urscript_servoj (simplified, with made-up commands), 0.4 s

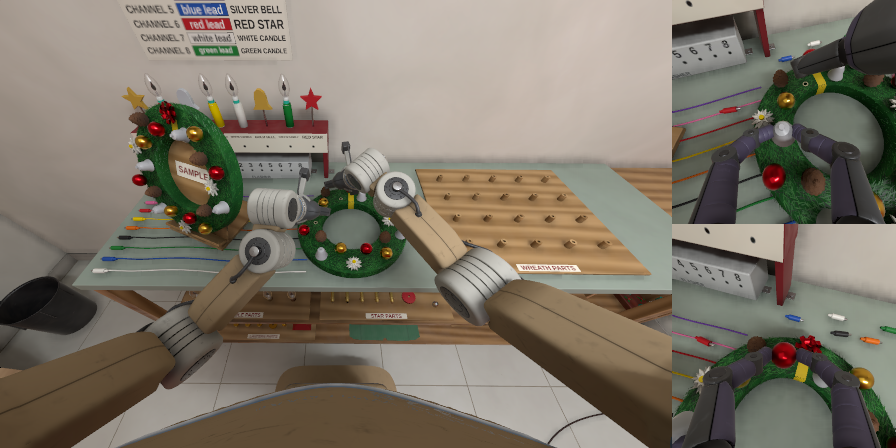R joints 48 -9 -34 66 -6 -67 120, 623 -18 100, 68 18 -71, 26 -97 0, 24, tips 0 -21 146, 0 20 146. L joints 29 -3 -42 100 36 -82 84, 524 60 98, 68 -18 -71, -26 -97 0, 16, tips 0 15 145, 0 -17 146. Torso joints 476. Base. Head 0 50. Camera 101 0 541, 64 0 -77, 0 -100 0
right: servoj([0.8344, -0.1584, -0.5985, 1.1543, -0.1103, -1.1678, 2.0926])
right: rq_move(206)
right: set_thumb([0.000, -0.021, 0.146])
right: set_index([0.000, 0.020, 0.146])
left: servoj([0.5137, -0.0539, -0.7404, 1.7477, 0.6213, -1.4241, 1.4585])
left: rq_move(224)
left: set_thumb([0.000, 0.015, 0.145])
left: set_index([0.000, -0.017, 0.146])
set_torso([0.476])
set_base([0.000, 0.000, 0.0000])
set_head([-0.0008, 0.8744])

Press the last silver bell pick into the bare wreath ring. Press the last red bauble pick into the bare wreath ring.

right: servoj([0.8155, -0.1520, -0.6236, 1.1160, -0.0852, -1.1083, 2.0887])
right: rq_move(237)
right: set_thumb([0.000, -0.005, 0.140])
right: set_index([0.000, -0.002, 0.137])
left: servoj([0.4593, -0.0745, -0.7103, 1.7146, 0.5986, -1.3463, 1.4395])
left: rq_move(253)
left: set_thumb([0.000, -0.015, 0.127])
left: set_index([0.000, 0.028, 0.114])
set_base([0.000, 0.000, 0.0001])
